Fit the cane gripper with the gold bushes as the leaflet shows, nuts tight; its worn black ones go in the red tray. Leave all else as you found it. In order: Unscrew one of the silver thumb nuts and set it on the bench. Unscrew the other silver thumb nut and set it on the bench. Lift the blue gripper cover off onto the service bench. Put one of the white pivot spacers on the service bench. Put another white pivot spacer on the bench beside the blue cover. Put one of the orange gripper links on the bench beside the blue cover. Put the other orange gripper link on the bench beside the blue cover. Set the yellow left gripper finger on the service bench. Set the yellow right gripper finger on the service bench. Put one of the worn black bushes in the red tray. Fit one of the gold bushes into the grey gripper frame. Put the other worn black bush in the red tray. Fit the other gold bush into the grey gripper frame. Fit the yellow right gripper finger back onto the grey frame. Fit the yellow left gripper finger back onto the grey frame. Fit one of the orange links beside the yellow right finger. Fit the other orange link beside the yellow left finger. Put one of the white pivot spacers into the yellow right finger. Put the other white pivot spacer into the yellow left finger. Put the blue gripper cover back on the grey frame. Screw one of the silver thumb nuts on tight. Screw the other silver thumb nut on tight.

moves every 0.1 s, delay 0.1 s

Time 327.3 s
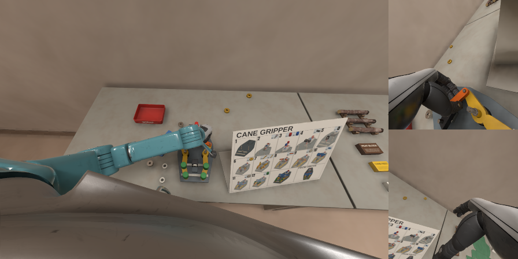C557 R612538301500600500526500597096t515488623i521606624m504606625e632537229 L511652327500600500457500410013t515468624i524439626m506440626e430606286 E515557

L500495500
L500486500
L497476501m499507497
L491470501501501500500
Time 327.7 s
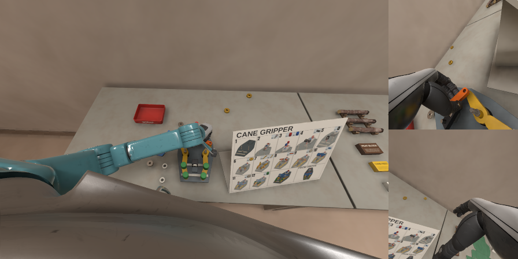C557 R612538301500600500526500597096t515488623i521606624m504606625e632537229 L511648327500600500457500410012t515467624i524439625m507440626e430606286 E515557

L478473503500502500500e477489508
L462482505500503500500e461485504
L449493507500503500500e449482497
L442502507500504500500e443478491
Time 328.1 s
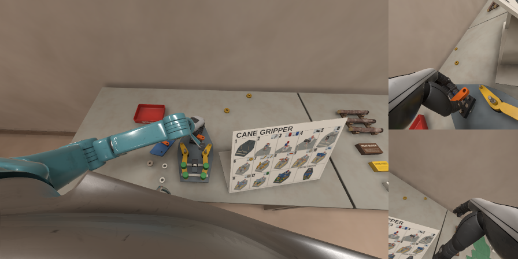C557 R612538301500600500526500597096t515488623i521606624m504606625e632537229 L499639329500600501454501411012t515467624i524439625m506440625e420602289 E515557

L441509507499504500500e443473487
L441515507499504500500e447470485
L445522507500504500500e456471485
L452529507500503500500
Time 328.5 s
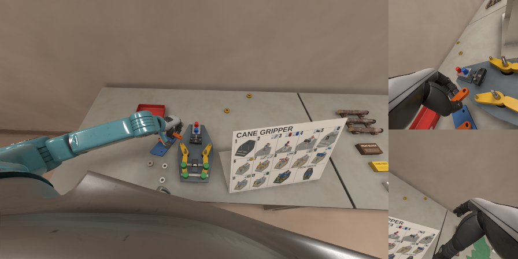C557 R612538301500600500526500597096t515488623i521606624m504606625e632537229 L475643332500600500449500414012t515467624i524439625m506440625e397591284 E515557

L464529505500502500500
L478526503500502500500
L490520501
L496513500
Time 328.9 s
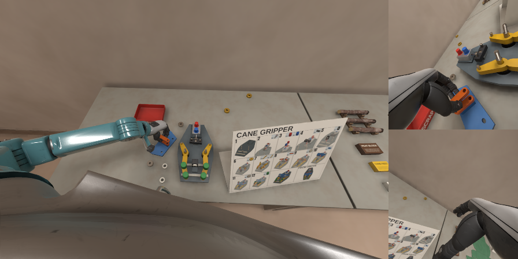C557 R612538301500600500526500597096t515488623i521606624m504606625e632537229 L462654334500600500446500416012t515467624i524439625m506440625e387585279 E515557

L499507500
L500503500
Lt500487496
hold
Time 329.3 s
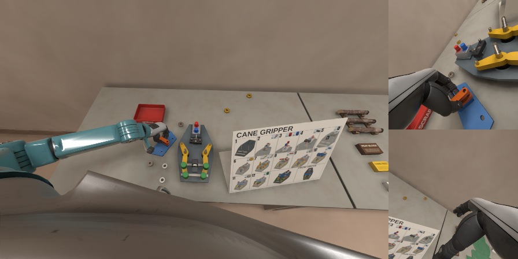C557 R612538301500600500526500597096t515488623i521606624m504606625e632537229 L461657334500600500446500416012t515467624i524439625m506440625e388586278 E515557

hold
L499501501500502500500
L498503501500504500500
L498505501
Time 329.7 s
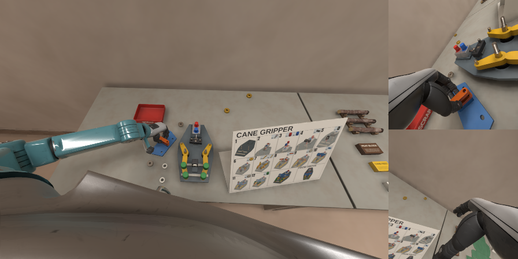C557 R612538301500600500526500597096t515488623i521606624m504606625e632537229 L461657334500600500445500416012t515467624i524439625m506440626e388586279 E515557

L499505501
hold
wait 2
Lt500494498i500503499m500503499
Lt501500500i500501500m500501500
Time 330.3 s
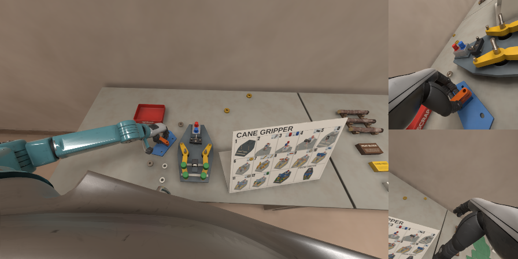C557 R612538301500600500526500597096t515488623i521606624m504606625e632537229 L461659334500600500443500418012t515467624i524439625m506440626e388585279 E515557

Lt500501500i500499500m500499500
L500498500500499500500t500501500i500498500m500498500
L500490500500500500500t500501500i500497500m500497500
L501481499500502500500t500502500i500497500m500497500
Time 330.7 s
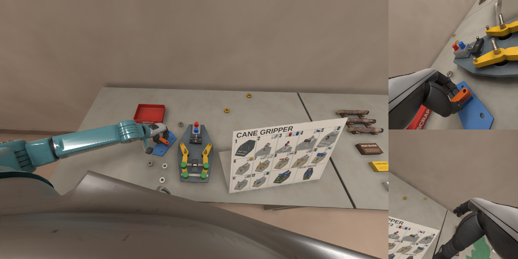C557 R612538301500600500526500597096t515488623i521606624m504606625e632537229 L461659334500600500443500418016t515469624i524438625m506438626e388586279 E515557

L507476495500507500500t500505500i500495500m500494500
L514476489500514500500
L523476481500523500500i500497500
L530476474500530500500
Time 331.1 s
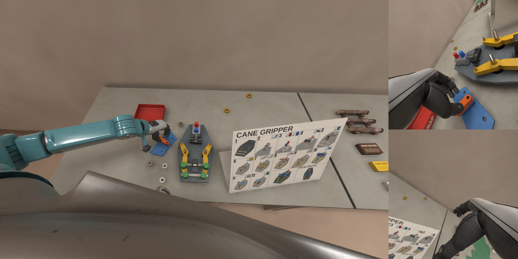C557 R612538301500600500526500597096t515488623i521606624m504606625e632537229 L463650332500600500435500424025t515473624i524433625m506433626e386581281 E515557

L534475471500534500500t500501500m500500499
L535476471499535500500
L534483472499534500500
L532492473499532500500
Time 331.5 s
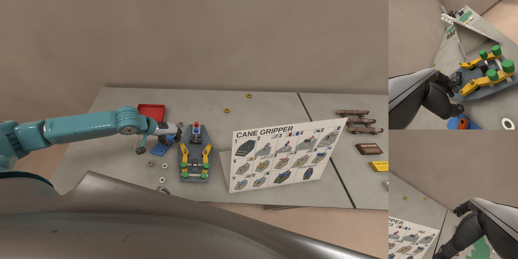C557 R612538301500600500526500597096t515488623i521606624m504606625e632537229 L477640320500600501408500461027t515474624i524432625m506432625e388577288 E515557

L526499478499526500500
L519503485500519500500
L511504491500512500500
L506503495500506500500
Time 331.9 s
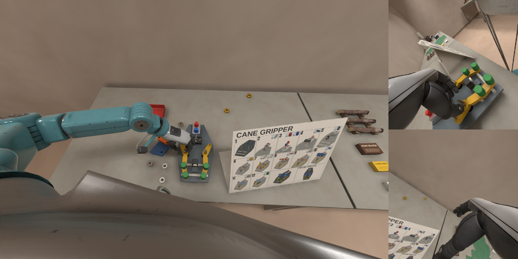C557 R612538301500600500526500597096t515488623i521606624m504606625e632537229 L488638311500600500400500498027t515475624i524432625m506432625e395580295 E515557

L503502498499502500500
hold
hold
hold
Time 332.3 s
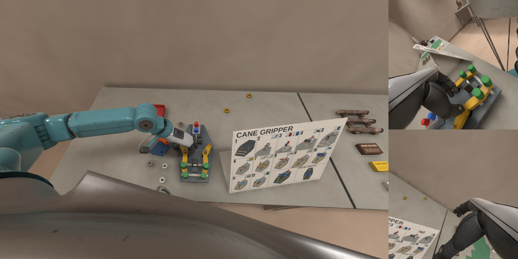C557 R612538301500600500526500597096t515488623i521606624m504606625e632537229 L489639310500600500400500504027t515475624i524432625m506432625e397581296 E515557

L500507500496500500500t500502500i500498500m500498500
L500516501493500500500
L500525501493500500500
L499530501495499500500
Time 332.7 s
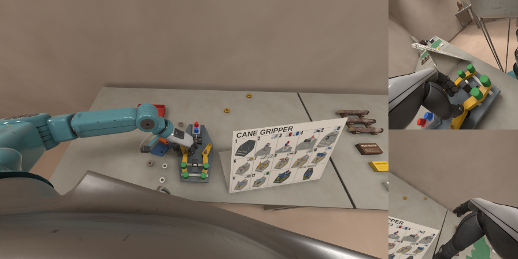C557 R612538301500600500526500597096t515488623i521606624m504606625e632537229 L489642310500600495400500504030t515476624i524431625m506431625e398582296 E515557

L500527500
L500521500499500500500
L500513500
L499508501
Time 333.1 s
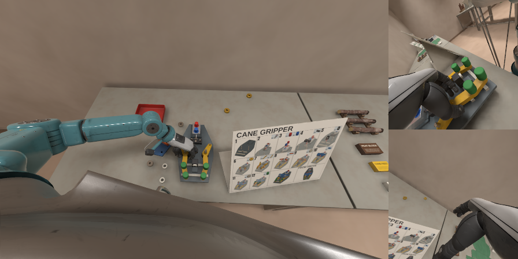C557 R612538301500600500526500597096t515488623i521606624m504606625e632537229 L489653310500599489400500504031t515476624i524430625m506430625e401586295 E515557

L500504500
hold
hold
hold
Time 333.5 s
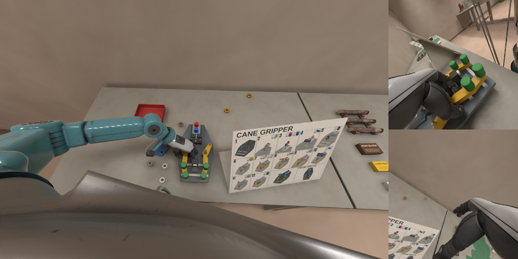C557 R612538301500600500526500597096t515488623i521606624m504606625e632537229 L489656310500599490400500504031t515476624i524430625m506430625e402587294 E515557

Lt500495500i500505500m500504500
hold
Lt500495500i500505500m500504500
Lt500496500i500505500m500504500
Lt500496500i500505500m500504500
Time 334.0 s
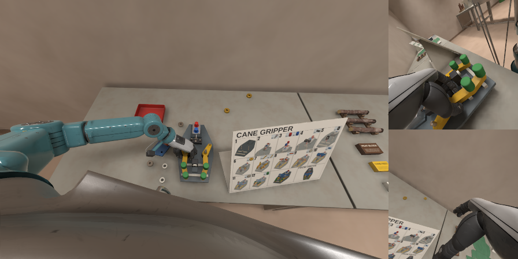C557 R612538301500600500526500597096t515488623i521606624m504606625e632537229 L489655310500599490400500504021t515471624i524435626m506434625e402587294 E515557

Lt500496500i500501500m500504500
Lt500501500m500502500
Lt501493498i499505499m500503499
Lt501486495i499509497m500506497
Lt501486496
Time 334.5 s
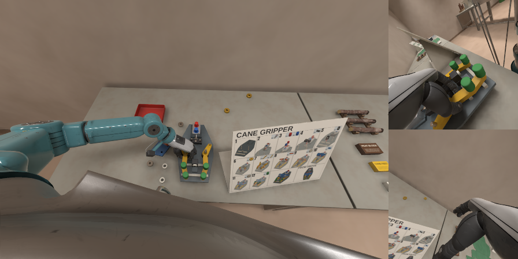C557 R612538301500600500526500597096t515488623i521606624m504606625e632537229 L489655310500599490400500504018t515470624i524437626m506437626e402587294 E515557

L500495500i499509497
L500486500m499506498
L500476500t502486496
L500469500
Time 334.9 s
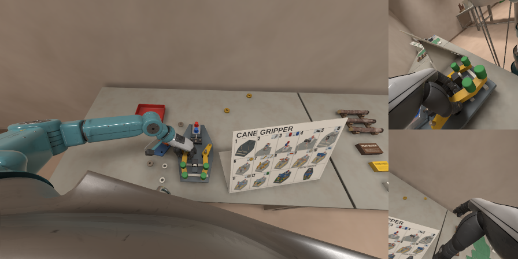C557 R612538301500600500526500597096t515488623i521606624m504606625e632537229 L489652310500599490400500504016t515469624i524438625m506438625e401586295 E515557

L499467501t503483495i498510497m500507497
L496466501t503482494i498511497
L486471503t503481494m499508497
L471482504m499507497
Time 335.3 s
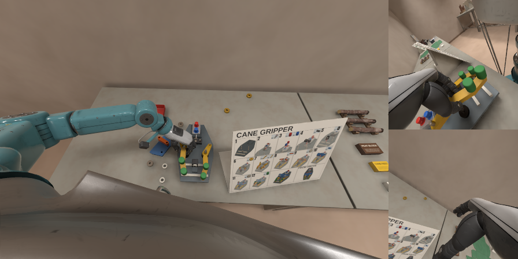C557 R612538301500600500526500597096t515488623i521606624m504606625e632537229 L488638310500599490400500504015t515468624i524438626m507438624e398581296 E515557

L457494507
L446506509
L442514510
L441519510
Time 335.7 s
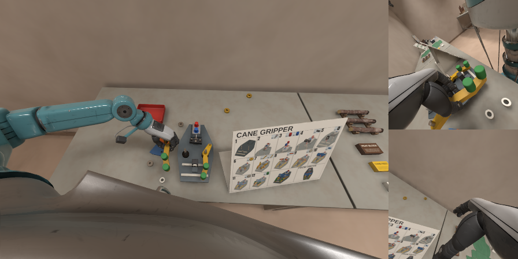C557 R612538301500600500526500597096t515488623i521606624m504606625e632537229 L469637313500599490400500504015t515468624i524438626m506438624e386571291 E515557

L441520510
L441521510
L441521510
L441521510e494491494
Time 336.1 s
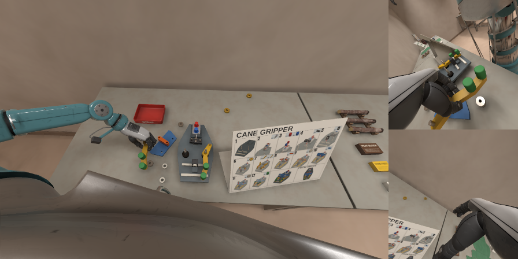C557 R612538301500600500526500597096t515488623i521606624m504606625e632537229 L447645317500599490400501504015t515468624i524438626m506439624e378564283 E515557

L441521510
L441521510
L447523508500501501500
L456525507
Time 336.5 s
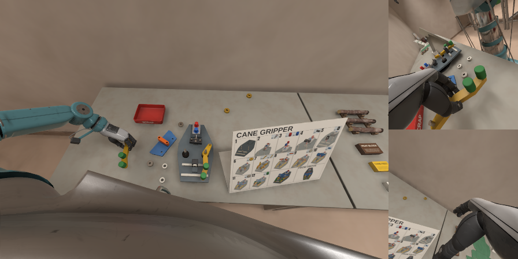C557 R612538301500600500526500597096t515488623i521606624m504606625e632537229 L419655322500599489400501504015t515468624i524438626m506439624e376562280 E515557

L471526505
L486525502
L496521501
L499514500
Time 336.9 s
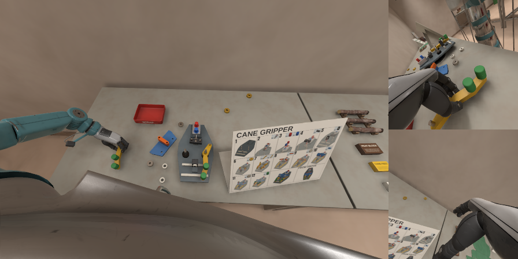C557 R612538301500600500526500597096t515488623i521606624m504606625e632537229 L409666323500599489400500504015t515468624i524438626m506439624e380570281 E515557

L500507500
hold
hold
hold
Lt501490497i499506498m500503499
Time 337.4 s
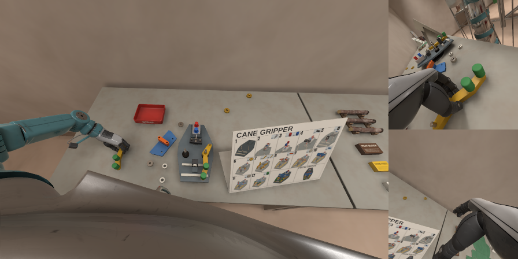C557 R612538301500600500526500597096t515488623i521606624m504606625e632537229 L408668323499599489400500504015t515468624i524438626m506438625e381573282 E515557

Lt501500500i500501500m500501500
L500500500500499500500t500501500i500499500m500499500
L500498500t500501500i500498500m500498500
L501490500t500501500i500497500m500497500
L501480500500501500500t500502500i500497500m500497500
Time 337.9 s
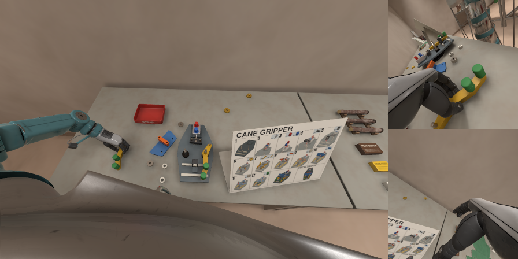C557 R612538301500600500526500597096t515488623i521606624m504606625e632537229 L409668323499599489400500504019t515471624i524436626m506437625e381573282 E515557

L500469500t500507500i500493500m500493500
L502464500t500506500m500495500
L513470498t500504500
L527481496501500499500t500501500i499499500
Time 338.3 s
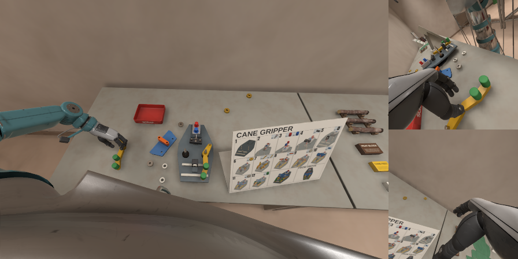C557 R612538301500600500526500597096t515488623i521606624m504606625e632537229 L409655323499599490400499504031t515477625i524430626m506431625e376564280 E515557

L543487494
L554487492501500500500m500499500
L560487491502500500500
L561486491502500499500e506504510
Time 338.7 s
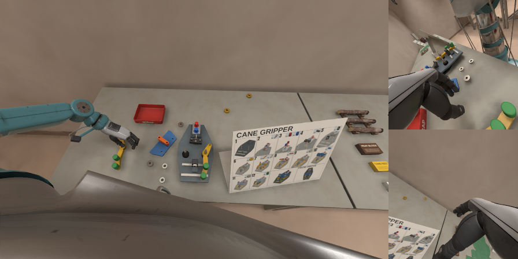C557 R612538301500600500526500597096t515488623i521606624m504606625e632537229 L428649321499600491400499505033t515477625i523429626m506430625e375561279 E515557

L562487491502500499500
L562486492
L562487490501500499500
L561487491502500499500
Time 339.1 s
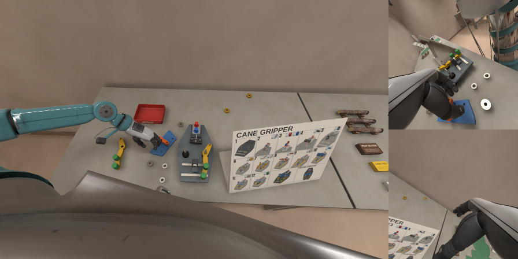C557 R612538301500600500526500597096t515488623i521606624m504606625e632537229 L455643317499600494400499505033t515477625i523429626m507429625e379564284 E515557

L561487491
L562488491501499500500
L562492491502499500500
L562496491
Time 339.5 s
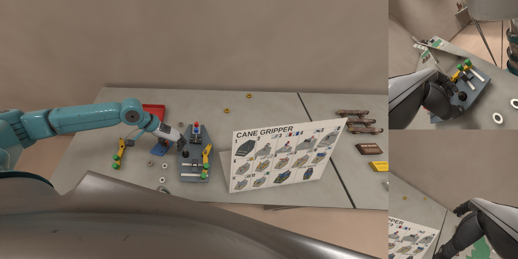C557 R612538301500600500526500597096t515488623i521606624m504606625e632537229 L481638313499600497400499505033t515477625i523429626m507429625e390575293 E515557

L560499491502500499500
L555500492502500499500
L542502493
L528504496501500500500
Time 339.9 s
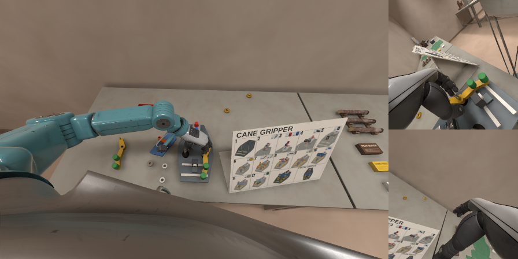C557 R612538301500600500526500597096t515488623i521606624m504606625e632537229 L503638310500600499400500505033t515477625i523429626m507429625e409586300 E515557

L517504498
L510503499
L504502499
hold
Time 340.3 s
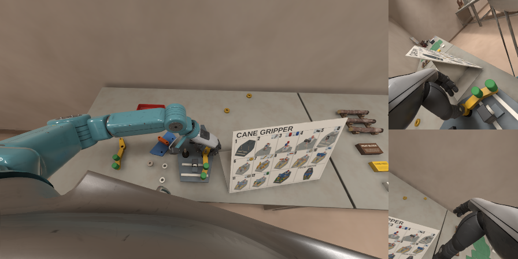C557 R612538301500600500526500597096t515488623i521606624m504606625e632537229 L512639309500600500400500504033t515477625i523429626m507429625e417590302 E515557

hold
L500500500
hold
L500504500
L500512500
L500521500
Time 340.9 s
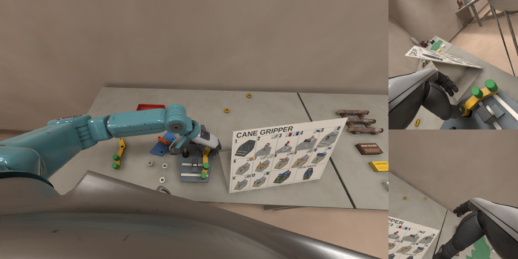C557 R612538301500600500526500597096t515488623i521606624m504606625e632537229 L512640309500600500400500504033t515477625i523429626m507429625e417590301 E515557

L500528500
L500528500
L500523500
L500516500
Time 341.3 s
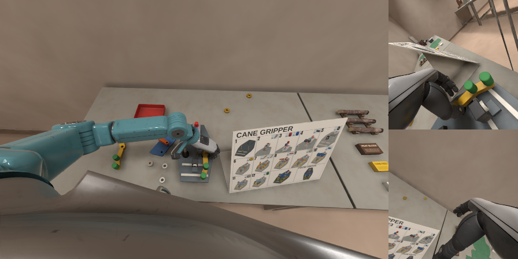C557 R612538301500600500526500597096t515488623i521606624m504606625e632537229 L512650309500600500400500505033t515477625i523429626m507429625e418593299 E515557

L500510500
L500506500
hold
hold
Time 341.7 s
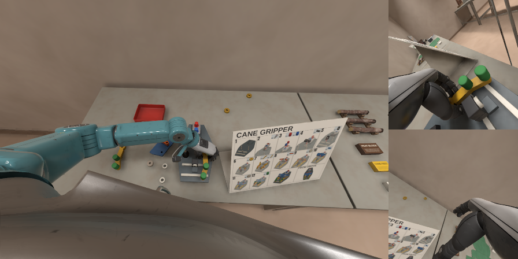C557 R612538301500600500526500597096t515488623i521606624m504606625e632537229 L512655309500600500400500505033t515477625i523429626m507429625e419595297 E515557

hold
Lt500494500i500507500m500504501
hold
Lt500495500i500507499m500505500
Lt500495500i500507500m500506500
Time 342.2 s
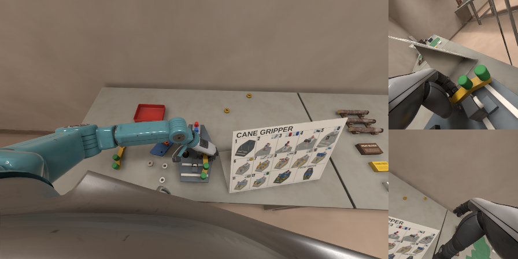C557 R612538301500600500526500597096t515488623i521606624m504606625e632537229 L512655309500600500400500505025t515473625i523434626m506432626e419595297 E515557

Lt500496500i500502500m500506500
Lt500501500m500506500
Lt501496499i500505499m500502499
Lt501488496i499509497m499505497
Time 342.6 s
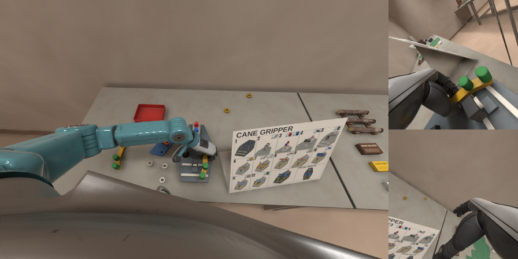C557 R612538301500600500526500597096t515488623i521606624m504606625e632537229 L512655309500600500400500505019t515471625i524437626m507437627e419595297 E515557

Lt502484495i499510497m499506496
Lm499507497
L500495500t502485495i498510497e498496504
L500485500
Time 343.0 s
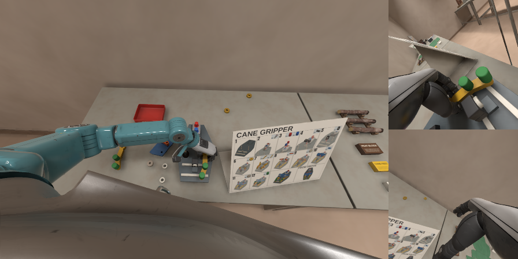C557 R612538301500600500526500597096t515488623i521606624m504606625e632537229 L512656309500600500400500505016t515469624i524438626m506438625e419595297 E515557

L500476500t502484495m500507497
L500470500t502483495i499511496m500508497
L498466501
L496465502500501500500t503481494i498512496m499508497
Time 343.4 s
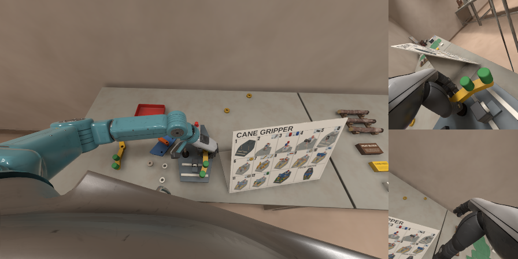C557 R612538301500600500526500597096t515488623i521606624m504606625e632537229 L512645309500600500400500504016t515469624i524439626m507438625e418592300 E515557

L486472503500502500500
L471482508500504500500
L457491512500506500500
L446497515500507500500
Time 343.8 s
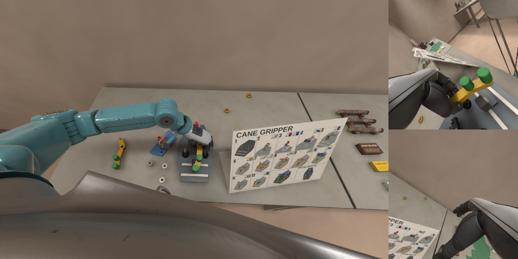C557 R612538301500600500526500597096t515488623i521606624m504606625e632537229 L503635311500600501400500509016t515469624i524439626m506439625e411586302 E515557

L441500516500507500500
L439501516499508500500
L440506516499508500500
L442514516500507500500
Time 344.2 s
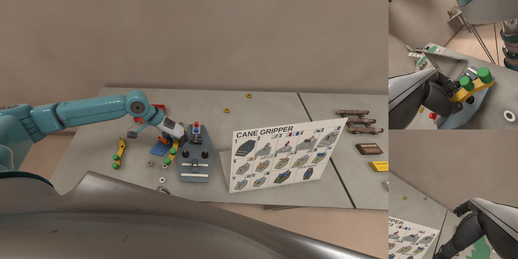C557 R612538301500600500526500597096t515488623i521606624m504606625e632537229 L478635318501600500402500520016t515469624i524439626m506439625e393575297 E515557

L443521516500507501500
L444524516500508501500
L445527515500508501500
L446529514500507500500
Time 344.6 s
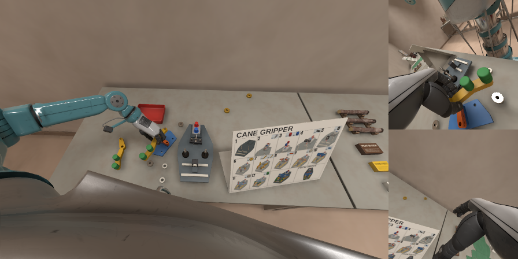C557 R612538301500600500526500597096t515488623i521606624m504606625e632537229 L454644325500600500405500530015t515469624i524439626m506439625e385570290 E515557

L452534512500506500500
L462540510500505501500
L475540507500504501500e514517505
L488532503
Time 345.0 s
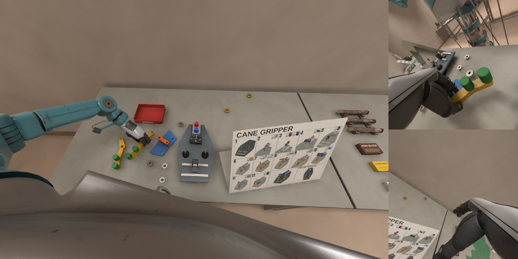C557 R612538301500600500526500597096t515488623i521606624m504606625e632537229 L436659329501600500407501537016t515469624i524439626m506439625e386574288 E515557

L497522502
L500514500
L500507500
hold
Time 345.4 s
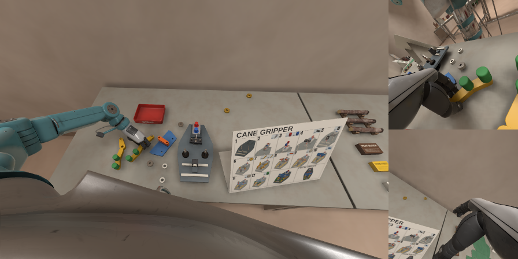C557 R612538301500600500526500597096t515488623i521606624m504606625e632537229 L434668330501600500408501538016t515469624i524439626m506439625e390579290 E515557

hold
hold
L500500500t501490497i499506498m500504498
Lt501500500i500501500m500501500
L500500500500499500500t500501500i500499500m500499500
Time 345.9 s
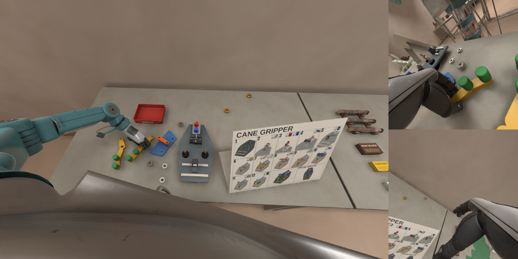C557 R612538301500600500526500597096t515488623i521606624m504606625e632537229 L434668330500600500408500538016t515470624i524438626m506439625e391579290 E515557

L500498500t500501500i500498500m500498500
L500491500t500501500i500497500m500497500
L500481500501501500500t500502500i500497500m500497500
L500471500t500508500i500491500m500492500
